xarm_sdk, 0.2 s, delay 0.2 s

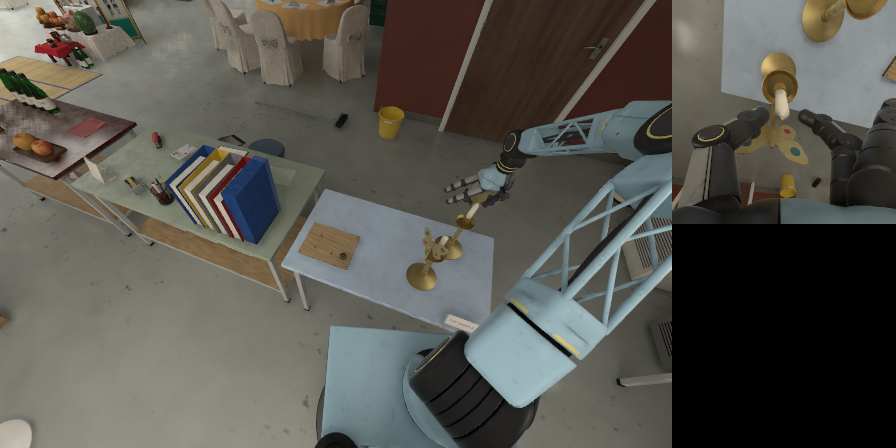R 729 -305 355, 1 5 -100, 6 100 6, 38, tips 0 -32 176, 30 124 158, 0 30 178, -30 124 157. Base. Camera 13 208 1133, 59 4 -81, 7 -100 0
arm.set_servo_cartesian([729.2, -304.6, 354.6, 176.8, 0.5, 176.3])
arm.set_gripper_position(212)
arm.move_thumb(0.0, -31.7, 175.7)
arm.move_index(30.3, 123.8, 157.9)
arm.move_middle(0.0, 29.6, 178.1)
arm.move_ring(-30.3, 124.3, 157.2)
base.move(0.0, 0.0, 0.0)

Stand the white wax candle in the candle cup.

arm.set_servo_cartesian([692.2, -299.3, 393.4, 177.8, -0.1, 175.9])
arm.set_gripper_position(310)
arm.move_thumb(0.0, -41.9, 175.7)
arm.move_index(30.3, 125.0, 157.3)
arm.move_middle(0.0, 39.9, 178.1)
arm.move_ring(-30.3, 125.3, 156.9)
